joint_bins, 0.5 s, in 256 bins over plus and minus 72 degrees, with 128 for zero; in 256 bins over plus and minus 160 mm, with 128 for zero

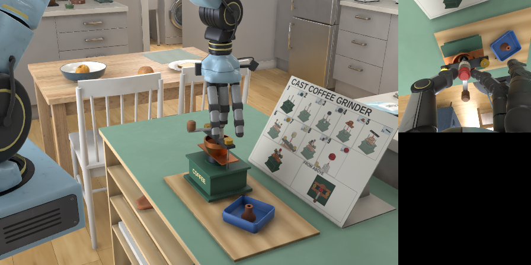R joints -28 35 -19 105 16 42 120, 691 150 1003, 1 0 -100, -48 -88 0, 26, tips 0 -26 176, 30 99 175, 0 23 178, -30 97 176. Torso joints 566. Camera -69 -703 1445, 58 72 -39, 78 -63 0

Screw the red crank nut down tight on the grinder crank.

128 128 128 128 128 128 128 15 128 144 122 128 138 121 128 103 117 128 139 122 128
